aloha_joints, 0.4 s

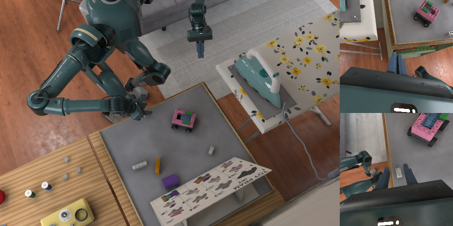R joints 107 95 -111 128 -73 55 -34, 366 -276 69, 29 54 -79, 88 -48 -1, 38. L joints 73 48 -64 124 -108 69 23, 453 72 129, 42 -50 -75, -77 -63 -1, 3. Torso joints 237. Base. Camera 779 -800 1391, -21 38 -90, 86 51 1
[1.281, 0.831, -1.120, 2.164, -1.887, 1.212, 0.407, 0.03, 1.872, 1.652, -1.930, 2.239, -1.271, 0.966, -0.590, 0.34, 0.237, 0.000, 0.000, 0.000]

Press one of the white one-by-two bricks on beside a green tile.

[1.281, 0.831, -1.120, 2.165, -1.887, 1.212, 0.407, 0.06, 1.823, 1.646, -1.965, 2.219, -1.286, 0.916, -0.662, 0.34, 0.237, 0.000, 0.000, 0.000]
